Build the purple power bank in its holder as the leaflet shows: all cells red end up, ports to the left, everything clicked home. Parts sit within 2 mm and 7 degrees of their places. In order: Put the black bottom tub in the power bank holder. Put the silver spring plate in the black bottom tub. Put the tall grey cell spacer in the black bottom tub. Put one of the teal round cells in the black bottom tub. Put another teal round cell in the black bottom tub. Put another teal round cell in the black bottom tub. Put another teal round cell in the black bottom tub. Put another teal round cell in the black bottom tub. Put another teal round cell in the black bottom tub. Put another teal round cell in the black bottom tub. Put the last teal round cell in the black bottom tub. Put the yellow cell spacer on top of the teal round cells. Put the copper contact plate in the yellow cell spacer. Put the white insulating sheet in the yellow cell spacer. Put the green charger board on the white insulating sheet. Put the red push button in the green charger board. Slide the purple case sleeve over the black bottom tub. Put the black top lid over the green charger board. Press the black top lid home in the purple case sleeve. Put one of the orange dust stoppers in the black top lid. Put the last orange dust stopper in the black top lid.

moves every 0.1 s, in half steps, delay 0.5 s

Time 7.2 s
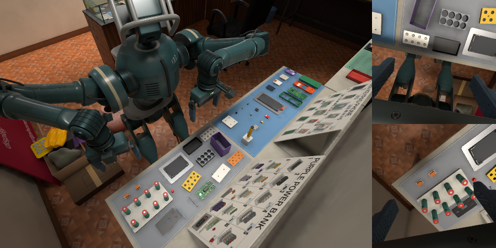C553 R443648320513599502596486525110e364594344 L515639372500600500425500433110e567599424

R500516491517528492500e490552489
R507516494517524492500e496552485
R513518495517522492500e505552480
R517516497518520495500e508548477
R521516498517518497500e513540475
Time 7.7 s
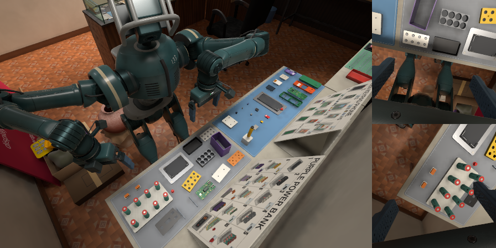C553 R439650317525596507597475495110e357607345 L515639372500600500425500433110e567599424

R527514499515516500500e518538469
R530512501514514502500e521532468
R532510501512514503500e527522468
R530508501511512505500e529518469
R530504501509510509500e534516467
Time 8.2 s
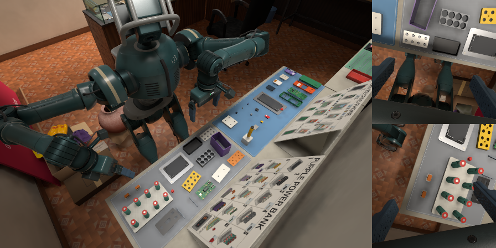C553 R443655315534592517591472468110e358620339 L515639372500600500425500433110e567599424

R530502501507510510500e534502469 Le501498503
R529500500504510511500e533492471
R529496498502512514500e537484471 Le499498502
R526496496500512515500e536480474
R519494493497512516500e531478481
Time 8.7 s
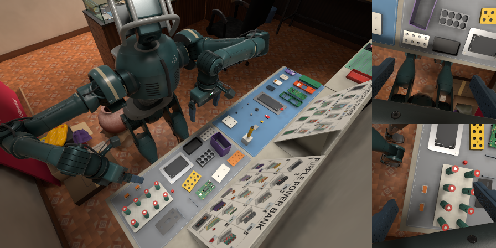C553 R451657315533591523587480456110e366627330 L515639372500600500425500433110e567599424

R514492493495512515500e530472483
R510490492493512515500e525468487
R509490491493512515500e525468489
R506488487492512514500e521470492
R502488486492512514500e518468495
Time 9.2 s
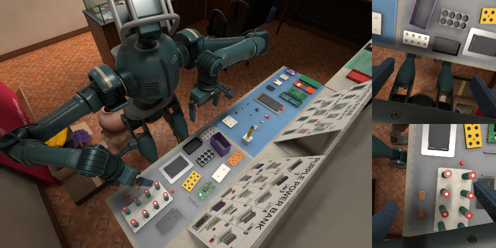C553 R458657315524595522584491447110e375623323 L515639372500600500425500433110e566599424

R499486487492514512500e517470497
R499486488491514511500e513470499
R497488488491512511500e511474500
R497488488491510509500e508476501
R496490489492510507500e508480501
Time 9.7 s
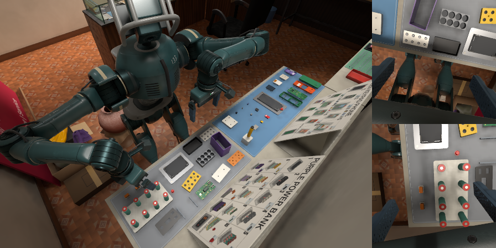C553 R460654312512598513578499437110e381614320 L515639372500600500425500433110e566599424

R495490491495508506500e505482502
R496492494496506505500e503484503
R498494495497504503500
hold
R499498497499502502500
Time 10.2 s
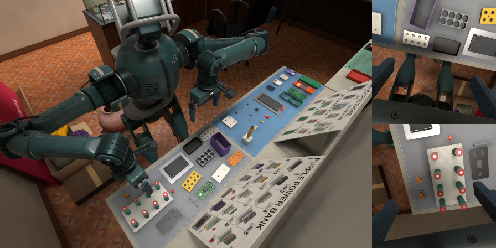C553 R459650308503600504570501428110e384607321 L515639372500600500425500433110e566599424

hold
R500500500
hold
hold
R508506512 L516500514
